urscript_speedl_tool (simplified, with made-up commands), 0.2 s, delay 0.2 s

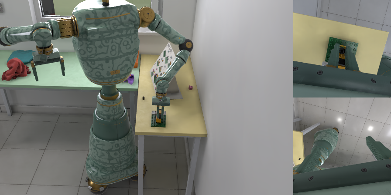R -433 706 1189, 1 100 0, -91 1 -42, 110. L 113 1157 1475, -2 94 -34, -100 0 6, 14. Base. Camera 1233, 1 57 82, 100 -2 0

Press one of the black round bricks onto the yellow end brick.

right: speedl(in_tool([0.000, 0.000, 0.000, 0.00, 0.00, 0.00]), a=5)
right: rq_move(0)
left: speedl(in_tool([-0.001, 0.000, 0.003, 0.00, 0.00, 0.00]), a=5)
left: rq_move(255)
set_base([0.000, 0.000, 0.00])
